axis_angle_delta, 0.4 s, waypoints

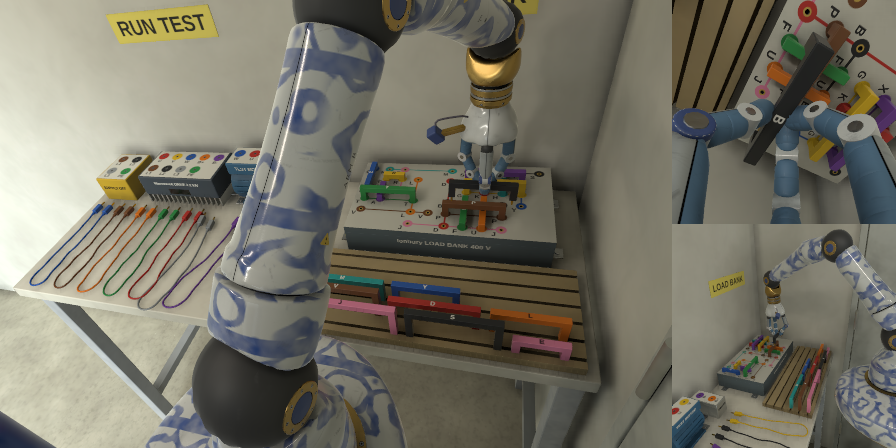R 538 -188 144, -6 -1 -100, 100 -1 -6, 4, tips 0 -16 145, 6 5 143, -3 5 145. Base. Camera -96 -185 645, 68 31 -67, 27 -95 -17

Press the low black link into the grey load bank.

position: 5.4 1.5 -3.5; rotation: 0.04 -0.99 0.14 3.3; gripper: 4.7; thumb: 0.0 3.7 -2.8; index: -3.7 -2.2 -4.3; middle: 3.7 -2.4 -4.8
base: 0.0 0.0 0.0
